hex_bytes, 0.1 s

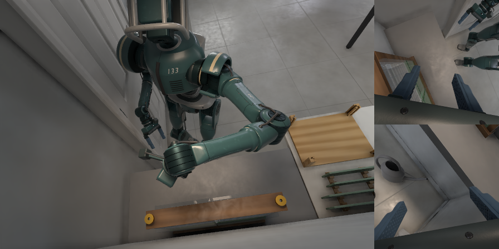R -343 1030 463, 33 68 -66, -35 -56 -75, 110. L -149 596 169, -33 93 17, 49 1 87, 57. Base. Camera 1076, -14 87 48, 99 16 0

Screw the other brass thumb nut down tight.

8008008008008008000007FE8997F284186276C747800800800
